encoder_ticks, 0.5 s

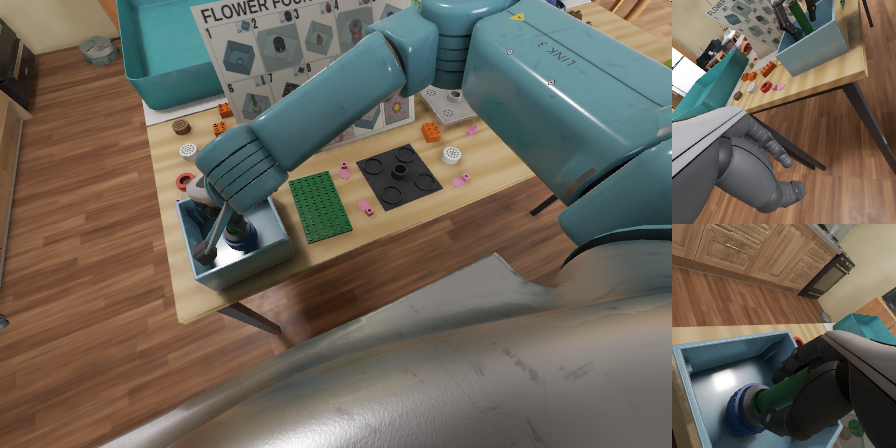R joints 97 13 -102 117 44 -72 83, 421 53 82, 0 -1 -100, 86 52 0, 29, tips 15 25 124, 24 68 125, 6 69 125. L joints 44 102 -58 112 126 -39 -59, 381 419 82, 0 0 -100, -64 77 0, 10, tips 15 -29 124, 15 -64 126, 7 -43 74. Torso joints 256. Base. Camera 147 -26 490, 42 -19 -89, -41 -91 0
3151,2201,883,3377,2553,1227,2987,29,15,25,124,24,68,125,6,69,125,2547,3205,1393,3324,3477,1600,1377,10,15,-29,124,15,-64,126,7,-43,74,256,0,0,2048

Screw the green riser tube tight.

3232,2263,809,3245,3017,1641,2124,30,15,25,124,24,68,125,6,69,125,2547,3205,1395,3325,3475,1599,1380,10,15,-29,124,16,-65,126,7,-43,74,255,0,0,2048
